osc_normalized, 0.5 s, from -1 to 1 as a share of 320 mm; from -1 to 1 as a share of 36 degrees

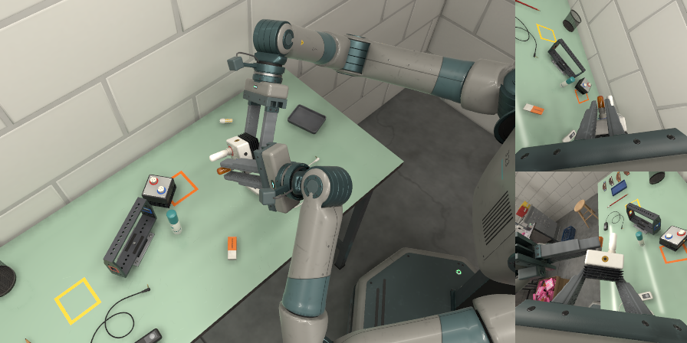R 639 -37 258, 3 70 -72, 54 -61 -58, 70. L 682 24 280, 79 -34 -52, 33 -48 81, 19. Base. Camera 508 538 1099, 12 -53 -84, -98 -19 -1

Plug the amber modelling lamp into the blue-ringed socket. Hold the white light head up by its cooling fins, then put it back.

[0.024, -0.038, -0.034, -0.033, -0.081, 0.121, 0.07, -0.091, 0.103, 0.097, 0.000, 0.000, 0.000, 0.21, 0.000, 0.000, 0.000]
